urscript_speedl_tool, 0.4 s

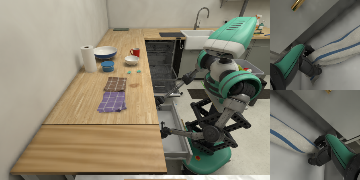R 118 1061 1075, -12 99 0, -99 -12 1, 60, tips 15 9 125, 21 84 126, 4 84 125, -12 84 122, -27 86 109. L 110 1061 733, -13 99 0, 99 13 0, 59, tips 15 -9 124, 21 -84 125, 4 -84 125, -12 -85 122, -28 -86 109. Base. Camera 1557, -1 57 82, 100 1 0

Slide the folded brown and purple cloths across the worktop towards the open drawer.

speedl(in_tool([0.000, 0.001, -0.005, 0.00, 0.00, 0.00]), a=5) # right
rq_move(94) # right
set_thumb([0.000, 0.000, 0.000]) # right
set_index([0.000, 0.000, 0.000]) # right
set_middle([0.000, 0.000, 0.000]) # right
set_ring([0.000, 0.000, 0.000]) # right
set_little([0.000, 0.000, 0.000]) # right
speedl(in_tool([0.000, -0.001, -0.006, 0.00, 0.00, 0.00]), a=5) # left
rq_move(96) # left
set_thumb([0.000, 0.000, 0.000]) # left
set_index([0.000, 0.000, 0.000]) # left
set_middle([0.000, 0.000, 0.000]) # left
set_ring([0.000, 0.000, 0.000]) # left
set_little([0.000, 0.000, 0.000]) # left
set_base([0.000, 0.000, 0.000])
